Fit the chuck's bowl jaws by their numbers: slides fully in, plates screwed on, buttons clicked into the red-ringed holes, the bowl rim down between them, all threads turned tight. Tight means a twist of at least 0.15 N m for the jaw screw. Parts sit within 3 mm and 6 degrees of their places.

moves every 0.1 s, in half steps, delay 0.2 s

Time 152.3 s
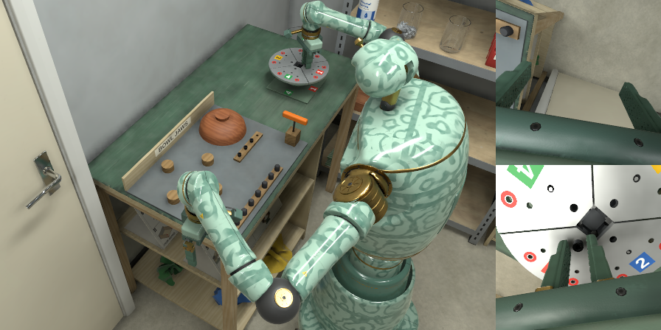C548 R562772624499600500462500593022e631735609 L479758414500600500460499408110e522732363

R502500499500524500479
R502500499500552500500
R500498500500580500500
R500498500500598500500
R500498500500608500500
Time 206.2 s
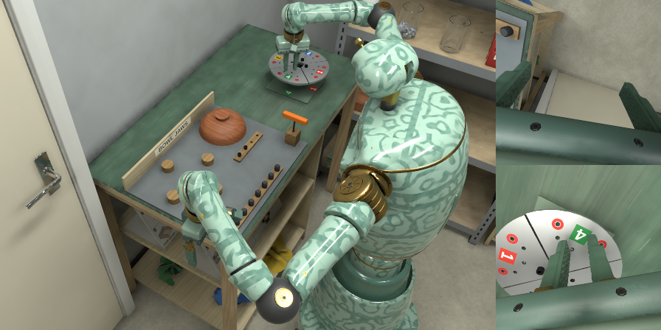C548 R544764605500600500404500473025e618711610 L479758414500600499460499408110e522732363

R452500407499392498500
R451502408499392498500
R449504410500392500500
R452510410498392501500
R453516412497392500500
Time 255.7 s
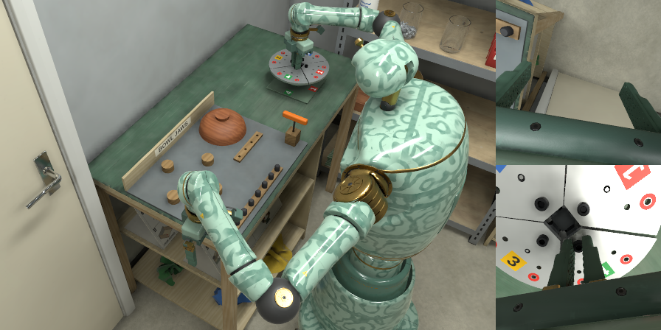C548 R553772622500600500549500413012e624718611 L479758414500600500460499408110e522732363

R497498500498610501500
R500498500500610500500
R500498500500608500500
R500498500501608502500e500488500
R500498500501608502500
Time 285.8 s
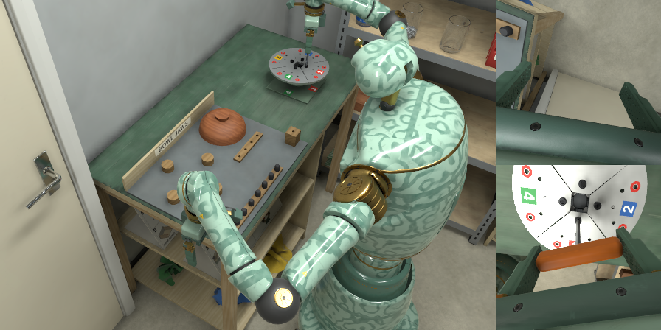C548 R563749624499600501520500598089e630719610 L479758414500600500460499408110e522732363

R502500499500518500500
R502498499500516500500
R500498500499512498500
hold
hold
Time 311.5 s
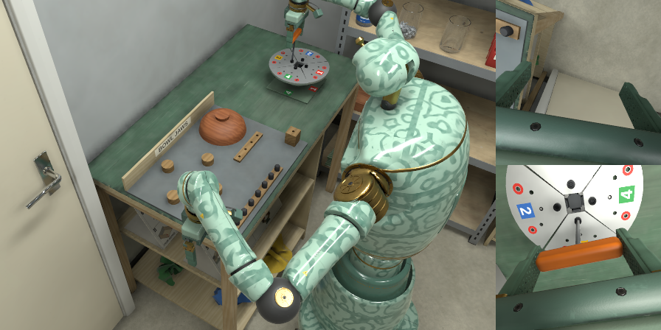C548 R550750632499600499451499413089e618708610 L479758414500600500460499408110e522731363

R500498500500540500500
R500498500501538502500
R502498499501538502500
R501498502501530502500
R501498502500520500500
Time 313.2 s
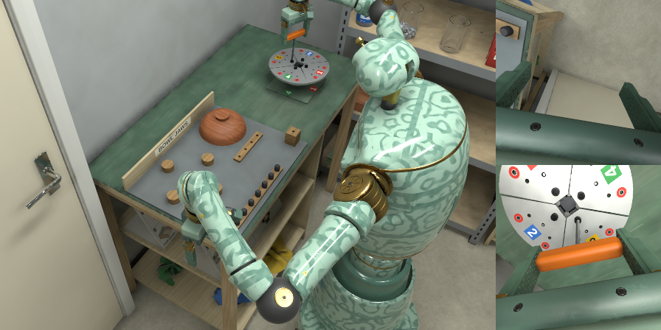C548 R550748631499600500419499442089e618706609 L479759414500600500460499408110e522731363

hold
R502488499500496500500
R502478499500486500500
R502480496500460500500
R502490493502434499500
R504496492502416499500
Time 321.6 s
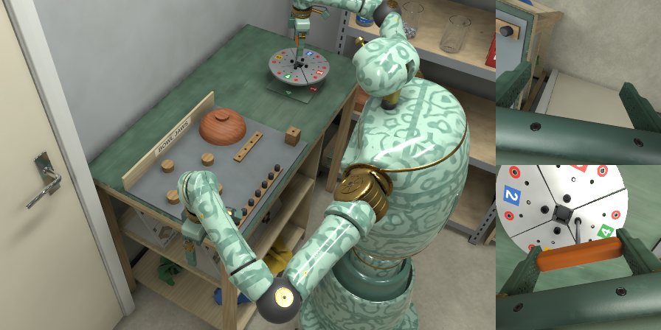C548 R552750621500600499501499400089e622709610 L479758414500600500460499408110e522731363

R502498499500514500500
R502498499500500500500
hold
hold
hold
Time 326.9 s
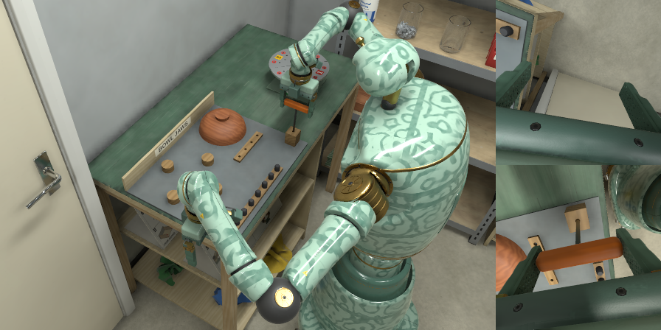C548 R547760545501600501586499449089e589706603 L479758414500600500460499408110e522731363

R502500499
R502504499
R500508500
R501508502
hold
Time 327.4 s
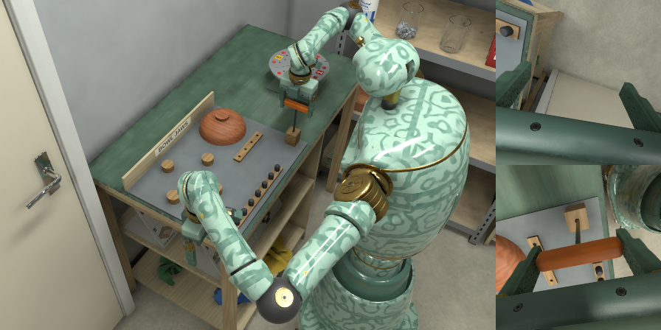C548 R547761545502600500586499449089e589707603 L479758414500600500460499408110e522731363

R500500500501500502500
R500498500
hold
R502506499
R502516499
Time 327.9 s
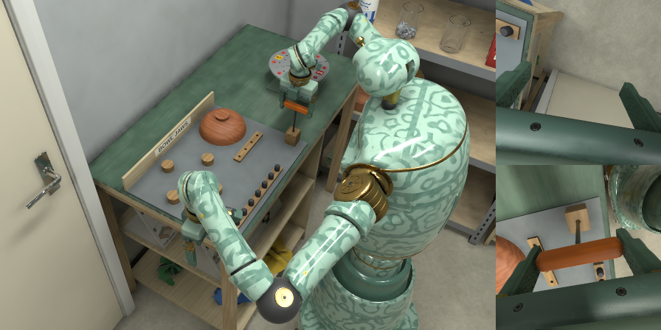C548 R546762545501600500586499449089e589707603 L479758414500600500460499408110e522731363

R502530499
R501540502
R503540500
R502532499
R502518499
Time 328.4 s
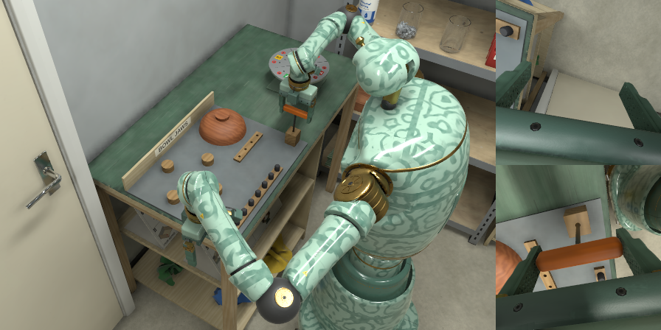C548 R546768545501600501586499449089e588711603 L479759414500600500460499408110e522731363

hold
R500500500
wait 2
R500502500
R500506500
R502508499
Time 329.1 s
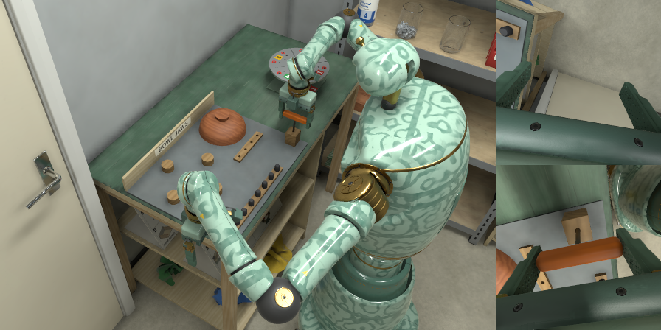C548 R547772545501600500586499448089e588714603 L479758414500600500460499408110e522731363

R503506500
R502498499
hold
hold
R501500502
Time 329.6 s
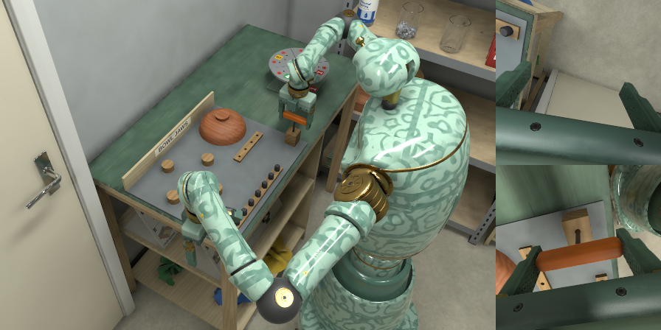C548 R546773545501600500586499448089e588715603 L479758414500600500460499408110e522731363

hold
hold
R500498500500500500518
hold
R502500499
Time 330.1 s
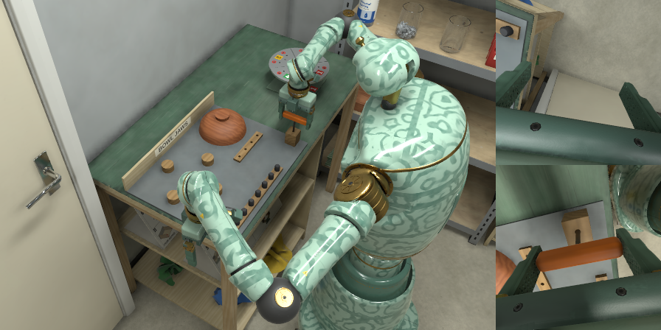C548 R546773545501600500586499448092e588715604 L479758414500600500460499408110e522731363

R502492499
R502480499
R500456497
R496434493
R486434467
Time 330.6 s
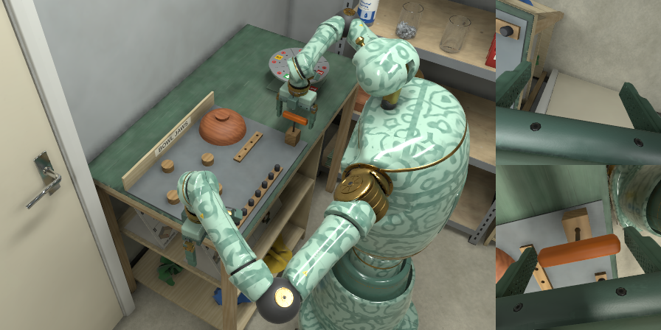C548 R547771545501600500586499449107e588714603 L479759414500600500460499408110e522731363

R471456433
R461488408
R458512402500500500475
R462538410498500501500
R465560420497500503460
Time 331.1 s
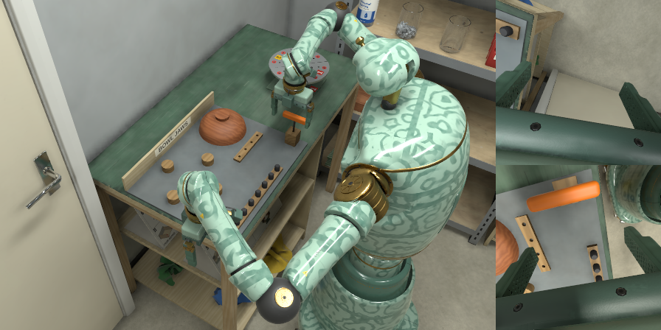C548 R540760530501600501586499449107e577703595 L479759414500600499460499408110e522731363

R471574430498500504476
R476576442500500503469
R484562459e466554468
R490542475e482542484
R495524488
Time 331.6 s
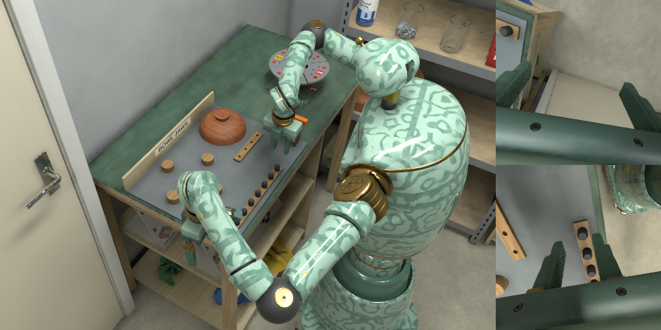C548 R532776512501600501586500448034e559711580 L479759414500600499460499408110e522731363

hold
hold
R502500499
hold
hold
hold
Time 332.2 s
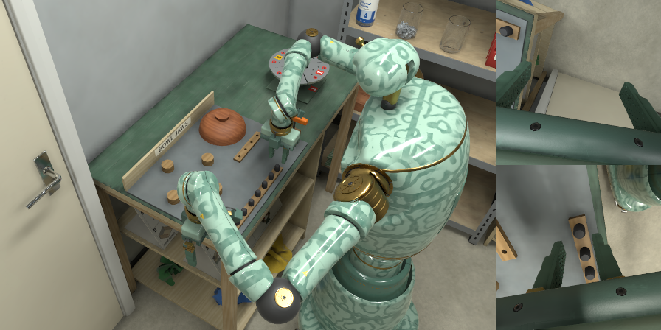C548 R531780510500600500586500448034e556716577 L479758414500600500460499408110e522731363

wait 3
R501498502
hold
R501500502
hold
hold
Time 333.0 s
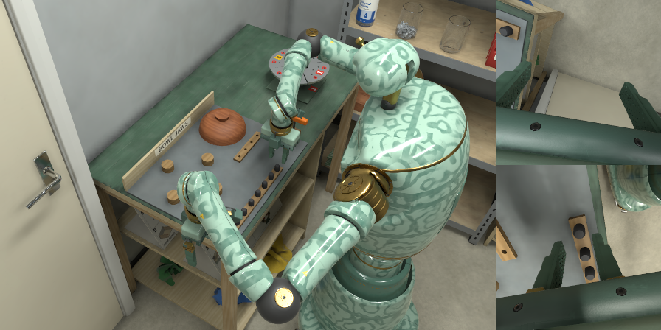C548 R531780510500600500586500448034e556716577 L479759414500600500460499408110e522731363

hold
R502510499
R502522499
R502536499
R502542499
R503538497
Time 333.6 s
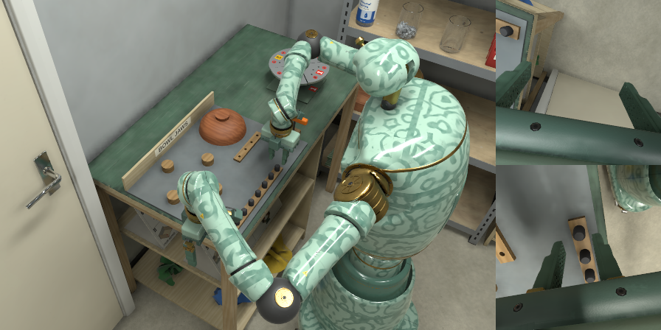C548 R531783510500600500586500448034e556718577 L479758414500600500460499408110e522731363

R503528500
R501514502
hold
hold
R502498499498500501466
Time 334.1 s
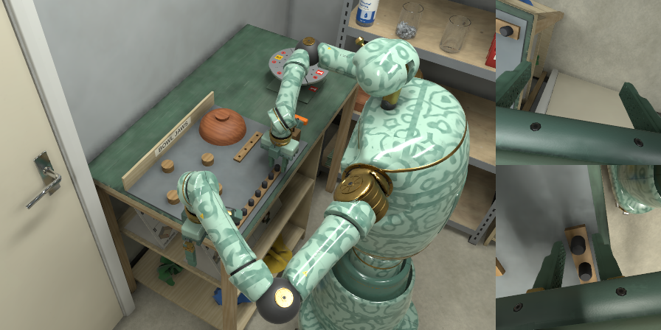C548 R532791510500600500586500448034e556724576 L479759414500600500460499408110e522731363

hold
hold
R500500500
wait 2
R500488500
R503472503
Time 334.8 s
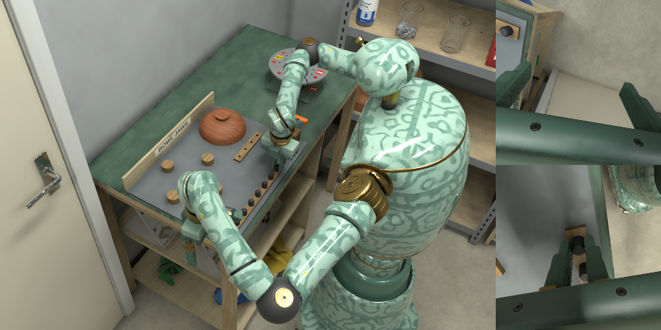C548 R532791510500600500586500448017e556724577 L479758414500600500460499408110e522731363

R509454521
R520440543
R528432562
R534428573
R535428577
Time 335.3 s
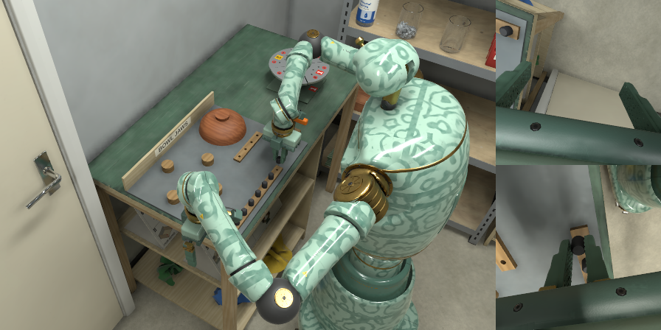C548 R533783514499600499586500448017e559718581 L479759414500600500460500408110e522731363

R535428580
R535428580
R536430582e585472547
R537436583
R540442589
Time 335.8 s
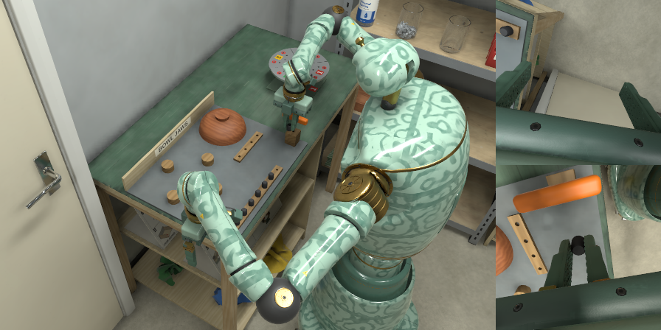C548 R542764534499600499586500448017e578706597 L479759414500600500460500408110e522731363

R541452593
R543464597
R544478601503500500500
R544490604
R547502604
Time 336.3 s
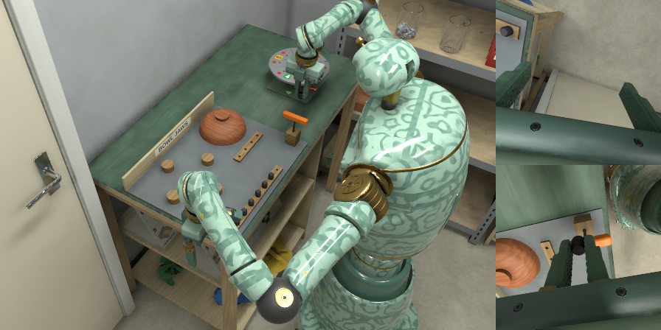C548 R551751557499600499586500449017e604704607 L479758414500600500460500408110e522731363

R547510604
R545516602
R545520602
R544526601
R544532601
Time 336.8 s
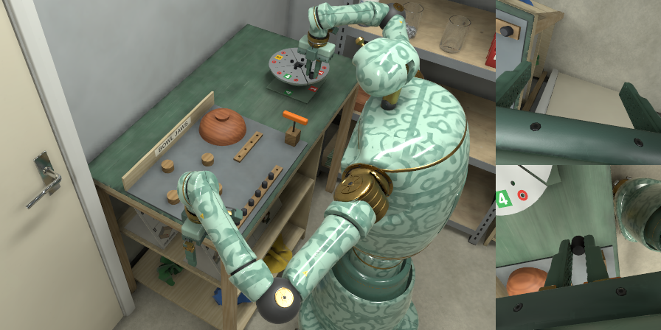C548 R564752585498600500586501449017e633714610 L479758414500600500460500408110e522731363

R544536601
R543536599
R541532593
R536530582
R528522560
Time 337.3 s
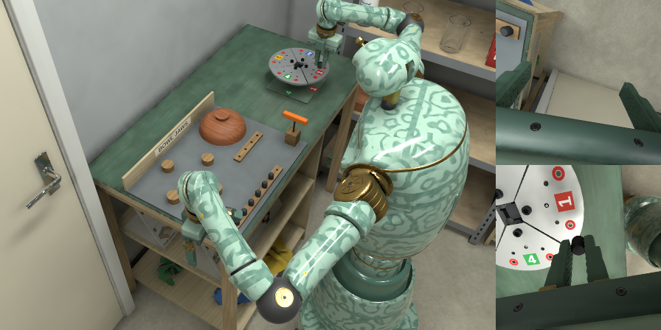C548 R573759609498600500586501449017e645720607 L479758414500600500460500408110e522731363

R519514539
R510506518
R502502506500500500500
hold
hold
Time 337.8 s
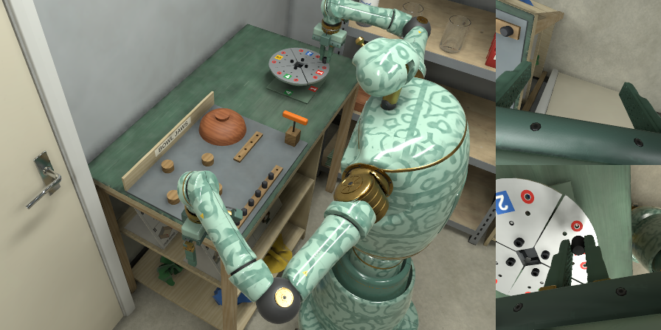C548 R579764622498600500586502448017e649721606 L479758414500600500460499408110e522731363

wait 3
R504508505
R508518509
R508526509503500500500
R505528506
R503522503
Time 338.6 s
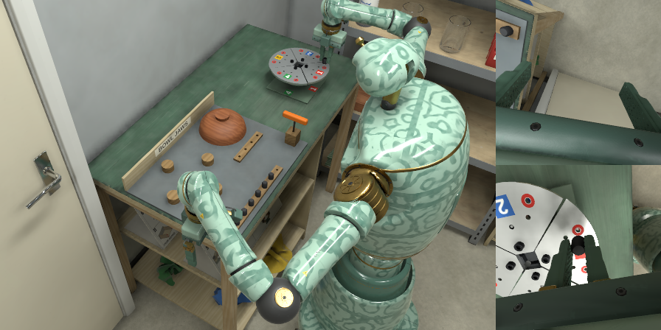C548 R580766623498600500586501448017e650721605 L479758414500600500460499408110e522731363

R503516500
R502508499
hold
hold
R500504500
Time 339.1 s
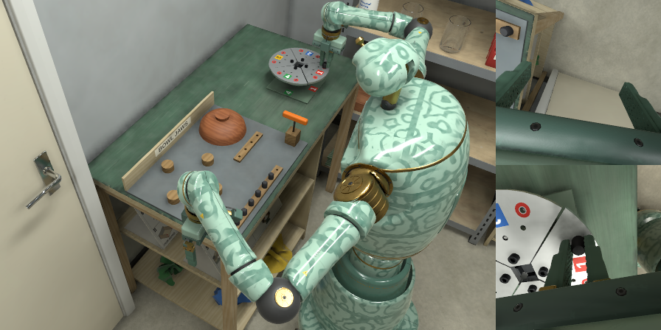C548 R580771624498600502586502449017e651722605 L479758414500600500460499408110e522731363

R500508500
R500512500
R500518500
R500522500
R500526500
hold
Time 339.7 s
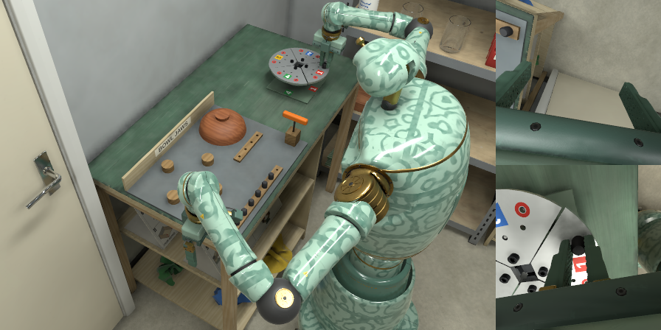C548 R580771624498600502586503449017e651722605 L479758414500600500460500408110e522731363

hold
hold
R498512501497498500500
R498502504497494500500
R497500505499492498500
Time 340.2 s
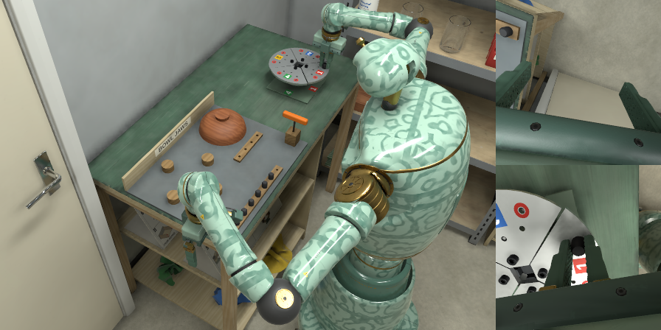C548 R580772624498600502586503449017e651722605 L479759413500600500460500408110e522731363

R495498504500494500500
R496496501
hold
R497496500
hold
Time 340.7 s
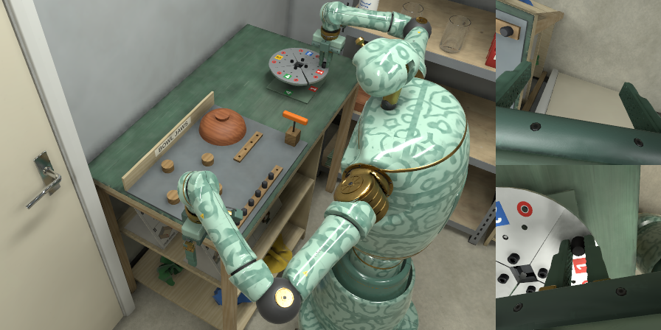C548 R580772625499600501588501452017e650722605 L479758414500600500460499408110e522731363

hold
R498498501
R500500500500500503516
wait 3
R500496500
R500486500
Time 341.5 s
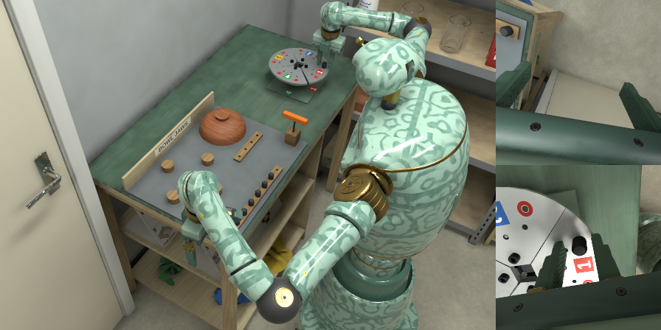C548 R580772625498600501588502452033e650722605 L479758414500600500460499408110e522731363

R499472496
R491452476
R479438452
R469442427
R461456408
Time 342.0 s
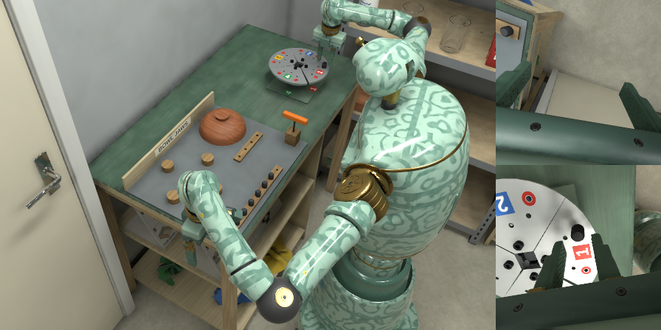C548 R579765622498600501588502452033e650721605 L479758414500600499460499408110e522731363

R455472398
R454484393499500498500e444480517
R454494393e437474515
R454498390e429474514
R454500390e418472510
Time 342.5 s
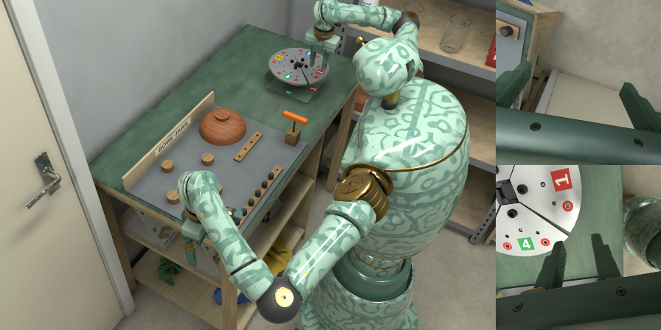C548 R568756598499600501588502452033e640718609 L479758414500600499460499408110e522731363

R452500392
R452500392
R454500390
R454504390
R452508392
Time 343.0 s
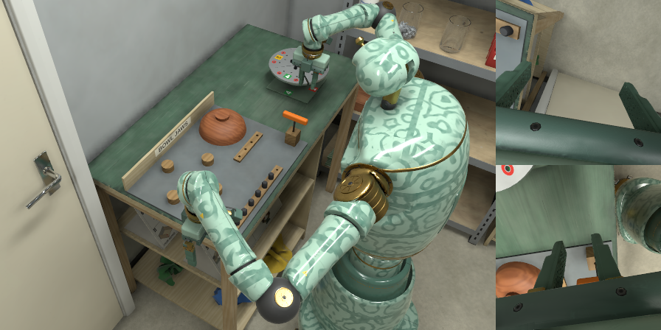C548 R556756570499600501588502452033e618710610 L479758414500600499460499408110e522731363

R452516392
R452522392
R455530395
R456538396497500500500
R456546399
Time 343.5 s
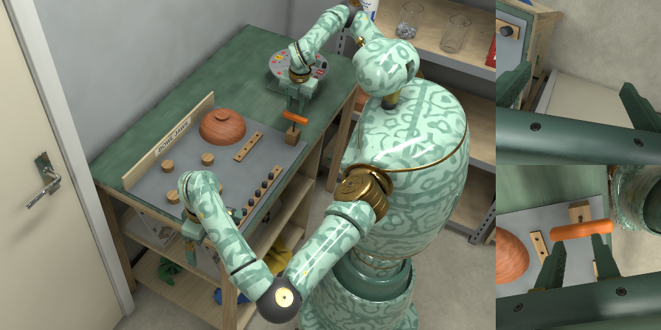C548 R544760542499600501588501453033e589704602 L479758414500600499460499408110e522731363

R457550401
R458552402
R458552402
R461550408
R464546418e446538428
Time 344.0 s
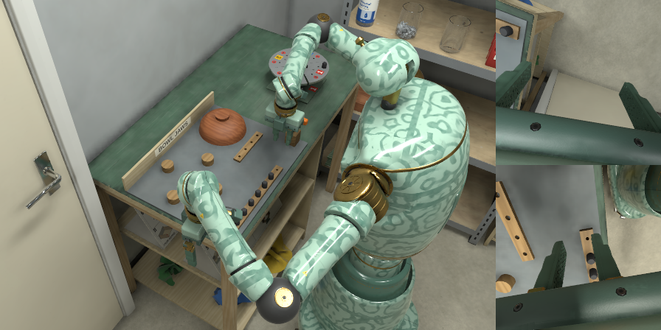C548 R533772517500600501588500452033e564708584 L479758414500600499460499408110e522731363

R473534439e463532445
R484520461e478520464
R493510482e491510486
hold
R499500498
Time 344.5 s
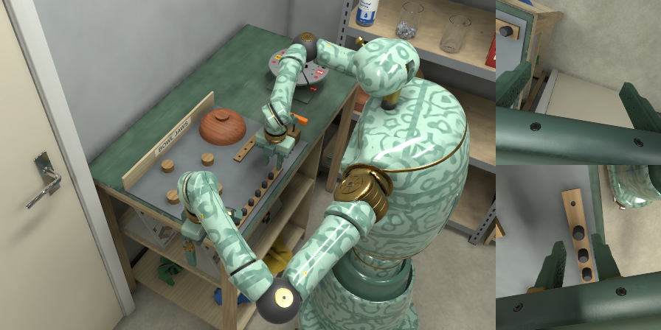C548 R527780501500600500588500452033e551715568 L479759414500600499460499408110e522731363

hold
R500500500
hold
hold
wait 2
R502510499
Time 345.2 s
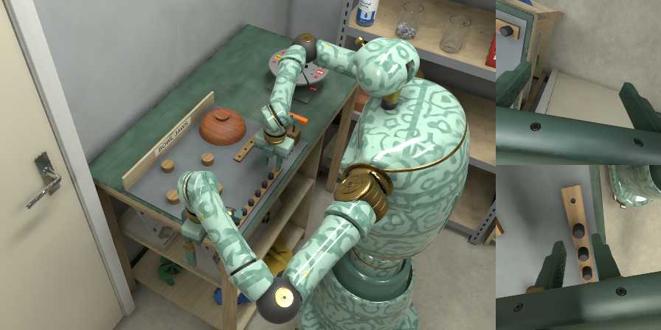C548 R526780500500600500588500452033e551715568 L479759414500600500460499408110e522731363

R502522499
R502536499
R501542502
R501538502
R500528500
R502516499
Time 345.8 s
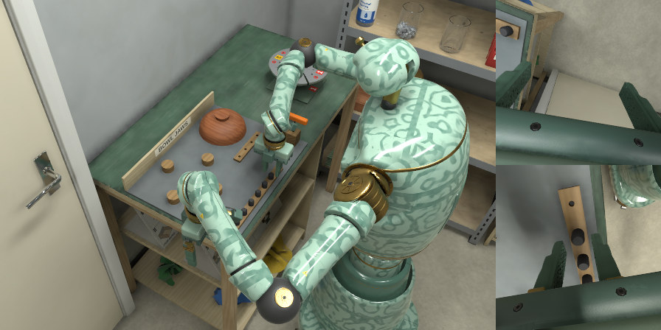C548 R526787500500600500588500452033e550720567 L479759414500600500460499408110e522731363

hold
hold
R500498500500500500468
hold
hold
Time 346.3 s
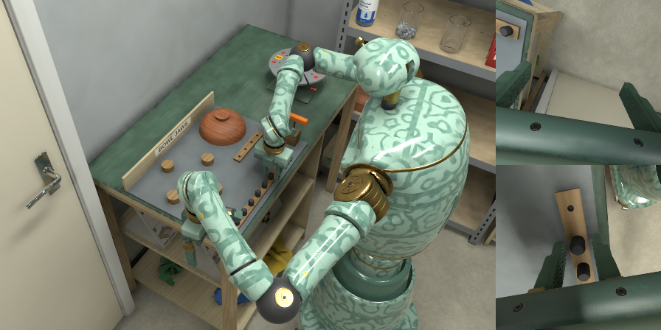C548 R526791500500600500588500452033e550723567 L479758414500600500460499408110e522731363

hold
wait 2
R503486500
R504472505
R510456525
R518444547
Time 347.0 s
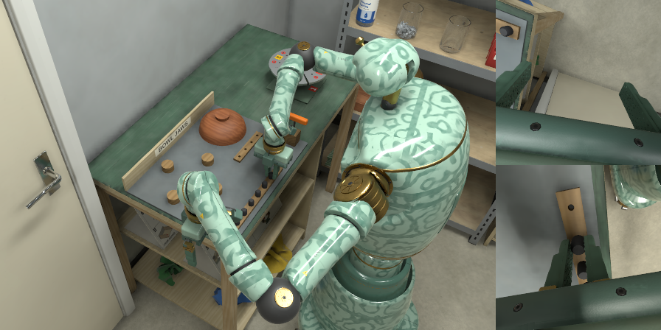C548 R526790500500600500588500452016e550722567 L479759414500600500460499408110e522731363

R525438568
R529436582
R531436588e565466576
R533434587
R533436587
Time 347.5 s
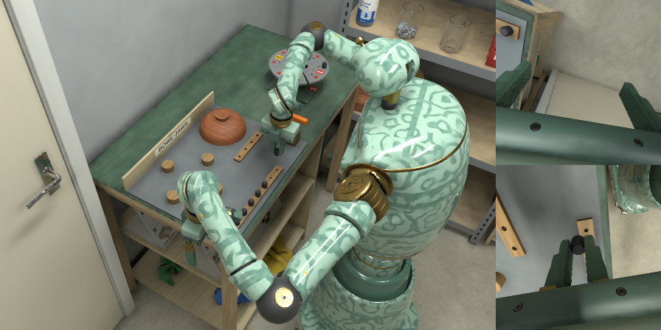C548 R531775516499600499588501452016e559712580 L479759414500600500460500408110e522731363

R533436587
R532438590
R534440591
R535448596
R536456597
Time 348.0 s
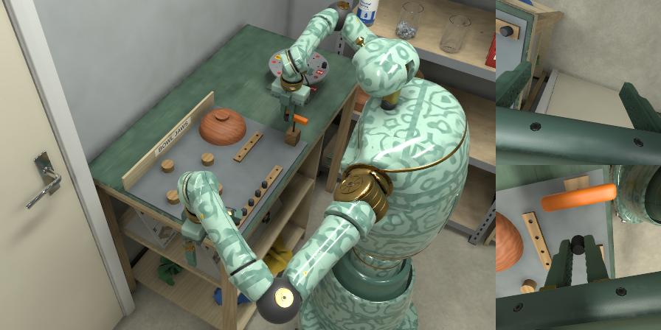C548 R540757541499600499588501453016e584703599 L479758414500600500460500408110e522731363

R537468602
R537476604
R538488606499500498500
R539494608
R539502608
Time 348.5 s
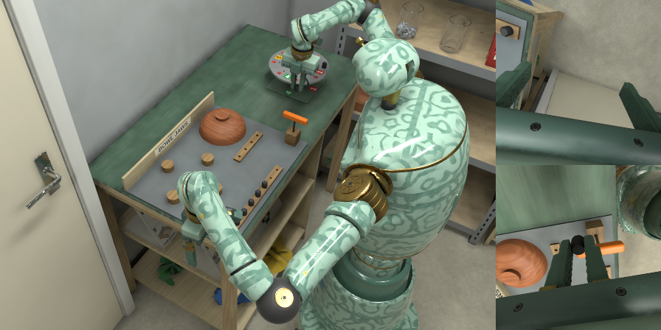C548 R548750564499600499588501453016e604704607 L479758414500600500460500408110e522731363

R539506608
R539512608
R539514608
R539520608
R538522606
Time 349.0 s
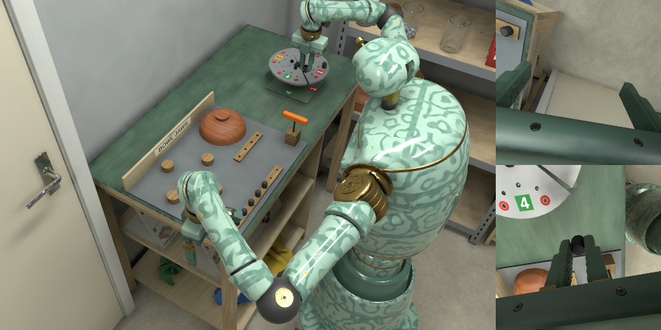C548 R558751592499600498588500453016e625711610 L479758414500600500460500408110e522731363

R538526606
R537528604
R538530603
R538530603
R536528597501500502500
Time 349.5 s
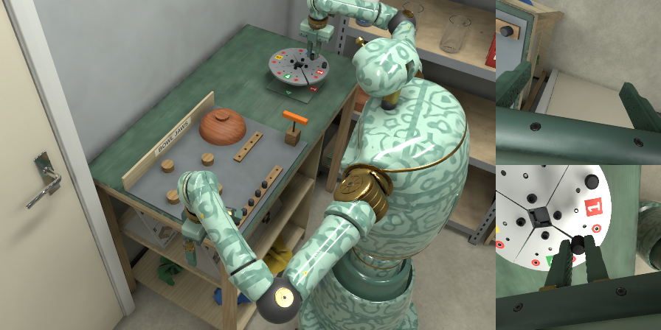C548 R567757618499600498588500453016e637717609 L479758414500600500460500408110e522731363

R531524585
R524518563
R516512541
R508504519
hold
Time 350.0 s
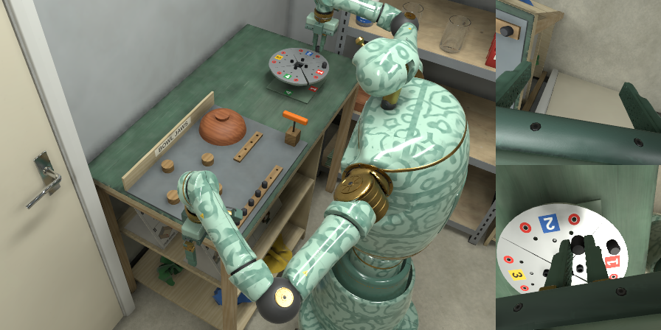C548 R574763640498600499588501453016e639719609 L479758414500600500460499408110e522731363

hold
R500500500
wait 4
R504510505
R506520508
R506528508
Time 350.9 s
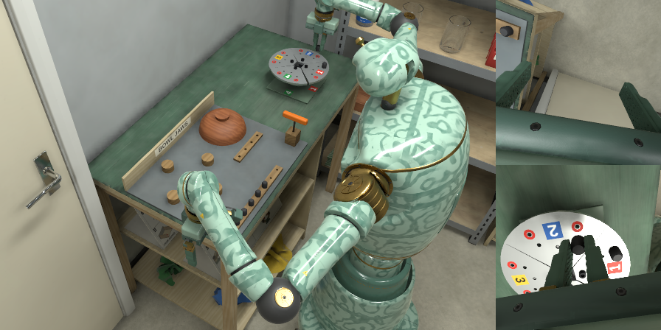C548 R575764641498600499588501453016e639719609 L479758414500600500460499408110e522731363

R504530505
R503526503
R500516500
R500508500
hold
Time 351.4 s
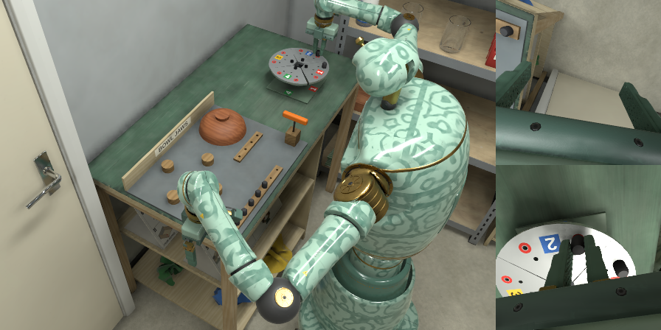C548 R576771642498600499588501453016e640720609 L479758414500600500460499408110e522731363

hold
R500502500
R502508499
R502512499
R500518500
R500522500
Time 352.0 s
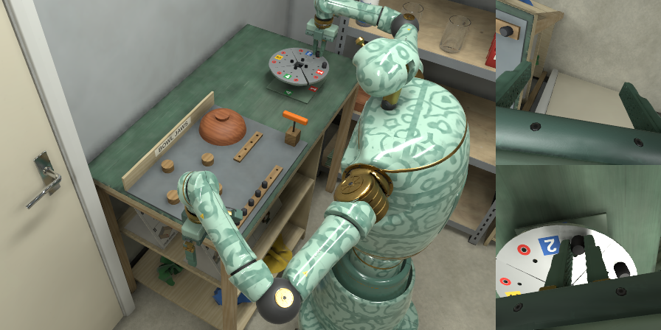C548 R576771642498600499588501453016e640721609 L479758414500600500460499408110e522731363

R500524500
hold
hold
R500526500
R500530500
hold
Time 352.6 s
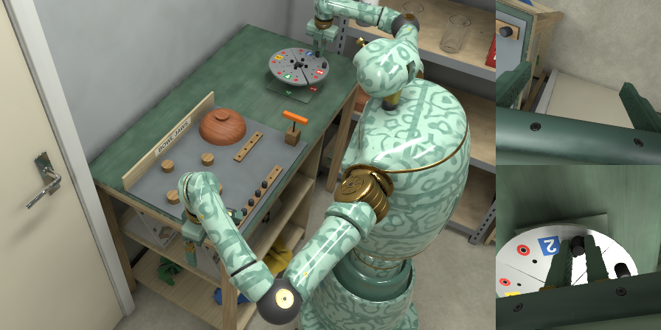C548 R575772642498600500588502453017e640721609 L479759413500600500460500408110e522731363

hold
hold
R500514500
R498504501
R496500501499498498500
R494498499
